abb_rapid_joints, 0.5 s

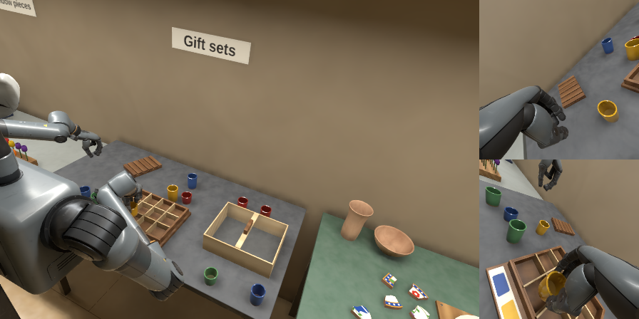R joints 19 24 -55 127 6 -86 41, 426 31 937, -1 0 -100, 89 47 -1, 43, tips 17 15 124, 26 75 125, 6 75 125, -13 43 58. L joints 25 94 -40 118 66 -40 34, 564 366 1000, 1 1 -100, -98 19 -1, 11, tips 17 -33 123, 25 -60 125, 6 -60 125, -13 -40 66. Torso joints 706. Base. Camera -206 -624 1737, 80 27 -53, 39 -91 12
T_ROB_R: MoveAbsJ [18.6,24.2,-55.4,127.3,6.3,-86.1,41.3], vmax, fine, tool0;
T_ROB_R: g_MoveTo 43.0;
T_ROB_R: Set_thumb [17.0,15.5,123.8];
T_ROB_R: Set_index [26.1,75.2,124.6];
T_ROB_R: Set_middle [5.6,74.8,124.5];
T_ROB_R: Set_ring [-13.5,42.5,58.3];
T_ROB_L: MoveAbsJ [25.3,94.1,-40.0,117.6,66.0,-40.2,34.0], vmax, fine, tool0;
T_ROB_L: g_MoveTo 10.8;
T_ROB_L: Set_thumb [16.9,-33.0,123.4];
T_ROB_L: Set_index [24.7,-60.3,124.6];
T_ROB_L: Set_middle [5.6,-60.4,124.9];
T_ROB_L: Set_ring [-13.1,-40.1,66.3];
Set_torso [706.0];
Set_base [0.0,0.0,0.0];

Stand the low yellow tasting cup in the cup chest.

T_ROB_R: MoveAbsJ [17.9,23.9,-56.7,125.8,4.8,-84.6,42.0], vmax, fine, tool0;
T_ROB_R: g_MoveTo 28.1;
T_ROB_R: Set_thumb [17.0,23.1,122.5];
T_ROB_R: Set_index [26.1,70.7,124.2];
T_ROB_R: Set_middle [5.6,72.8,123.5];
T_ROB_R: Set_ring [-13.5,41.6,58.8];
T_ROB_L: MoveAbsJ [25.4,94.1,-40.0,117.6,66.0,-40.2,33.8], vmax, fine, tool0;
T_ROB_L: g_MoveTo 10.7;
T_ROB_L: Set_thumb [17.0,-33.4,123.0];
T_ROB_L: Set_index [24.5,-60.4,124.6];
T_ROB_L: Set_middle [5.6,-60.3,124.9];
T_ROB_L: Set_ring [-13.4,-40.8,65.6];
Set_base [-0.1,0.0,0.0];
